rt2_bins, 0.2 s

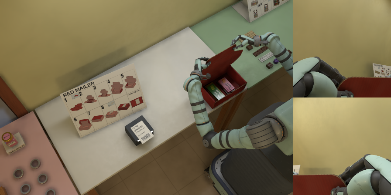R 529 -74 1055, -1 93 -37, 97 10 23, 0, tips 13 33 105, 18 45 106, 3 43 105. L 529 98 1055, -1 -93 -36, -97 10 -23, 1, tips 13 -32 105, 18 -46 106, 3 -45 105. Base. Camera -116 890 2404, 42 -26 -87, -54 -84 -1

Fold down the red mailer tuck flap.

0 133 128 127 132 104 139 255 130 140 119 127 120 122 128 124 126 133 128 127 125 104 118 255 129 120 124 128 132 125 128 128 126 128 128 128
